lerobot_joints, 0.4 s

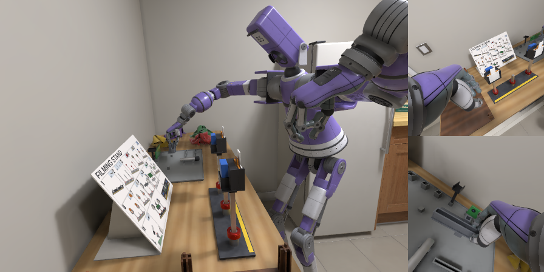R joints 117 81 -115 89 59 -40 53, 506 -519 905, 1 0 -100, 90 -43 1, 11, tips 14 33 124, 24 58 126, 6 59 125, -10 42 56. L joints 116 62 -59 49 104 -95 -33, 532 452 1160, -13 -22 -97, -86 51 0, 13, tips 15 -33 124, 24 -60 126, 6 -61 125, -10 -40 66. Torso joints 449. Base. Camera 914 755 1283, -42 -87 -25, -89 45 -6
{"right_j1.pos": 117.1, "right_j2.pos": 81.0, "right_j3.pos": -115.3, "right_j4.pos": 89.4, "right_j5.pos": 59.3, "right_j6.pos": -39.5, "right_j7.pos": 52.9, "right_grip.pos": 11, "right_thumb_x.pos": 14.3, "right_thumb_y.pos": 32.9, "right_thumb_z.pos": 124.1, "right_index_x.pos": 23.5, "right_index_y.pos": 58.3, "right_index_z.pos": 126.1, "right_middle_x.pos": 5.9, "right_middle_y.pos": 59.1, "right_middle_z.pos": 125.1, "right_ring_x.pos": -10.1, "right_ring_y.pos": 42.0, "right_ring_z.pos": 55.9, "left_j1.pos": 115.8, "left_j2.pos": 61.5, "left_j3.pos": -59.1, "left_j4.pos": 48.6, "left_j5.pos": 103.9, "left_j6.pos": -95.3, "left_j7.pos": -33.2, "left_grip.pos": 13, "left_thumb_x.pos": 15.2, "left_thumb_y.pos": -32.9, "left_thumb_z.pos": 124.0, "left_index_x.pos": 23.8, "left_index_y.pos": -60.4, "left_index_z.pos": 125.6, "left_middle_x.pos": 5.9, "left_middle_y.pos": -60.8, "left_middle_z.pos": 125.2, "left_ring_x.pos": -10.0, "left_ring_y.pos": -40.1, "left_ring_z.pos": 66.0, "t1.pos": 449.4, "forward.pos": 0.0, "left.pos": 0.0, "turn_left.pos": 0.0}

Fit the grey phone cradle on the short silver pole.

{"right_j1.pos": 125.1, "right_j2.pos": 78.4, "right_j3.pos": -115.4, "right_j4.pos": 106.7, "right_j5.pos": 52.6, "right_j6.pos": -55.8, "right_j7.pos": 68.2, "right_grip.pos": 0, "right_thumb_x.pos": 16.9, "right_thumb_y.pos": 48.8, "right_thumb_z.pos": 118.8, "right_index_x.pos": 21.8, "right_index_y.pos": 48.7, "right_index_z.pos": 122.8, "right_middle_x.pos": 5.6, "right_middle_y.pos": 52.3, "right_middle_z.pos": 122.2, "right_ring_x.pos": -10.0, "right_ring_y.pos": 41.6, "right_ring_z.pos": 56.6, "left_j1.pos": 115.7, "left_j2.pos": 61.5, "left_j3.pos": -59.2, "left_j4.pos": 48.6, "left_j5.pos": 103.9, "left_j6.pos": -95.2, "left_j7.pos": -33.2, "left_grip.pos": 13, "left_thumb_x.pos": 15.2, "left_thumb_y.pos": -32.9, "left_thumb_z.pos": 124.0, "left_index_x.pos": 23.8, "left_index_y.pos": -61.0, "left_index_z.pos": 125.7, "left_middle_x.pos": 5.9, "left_middle_y.pos": -60.8, "left_middle_z.pos": 125.2, "left_ring_x.pos": -10.0, "left_ring_y.pos": -40.1, "left_ring_z.pos": 66.1, "t1.pos": 449.8, "forward.pos": -0.2, "left.pos": -0.2, "turn_left.pos": 0.0}
